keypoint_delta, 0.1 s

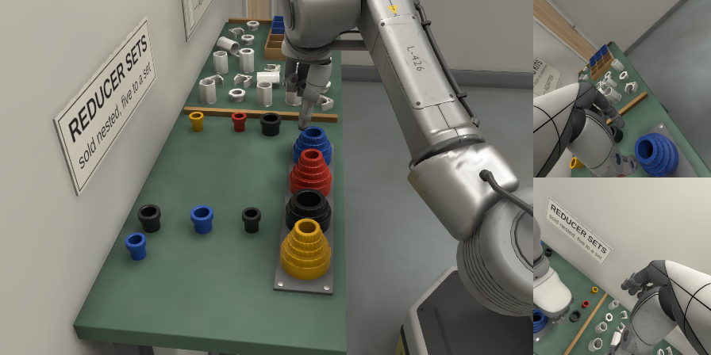R 89 154 784, 0 100 0, -100 0 2, 104, tips 9 -10 133, 25 112 135, 7 113 135, -11 113 131. L 60 384 673, -11 99 1, -7 0 -100, 28, tips 14 -20 134, 17 -82 136, 7 -47 80, -11 -44 71. Camera 469, 0 61 79, 100 0 0

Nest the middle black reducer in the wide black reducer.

R499500501501501499501501499 L468506536517501503507501494t500500500i500499500m500500500r500500499
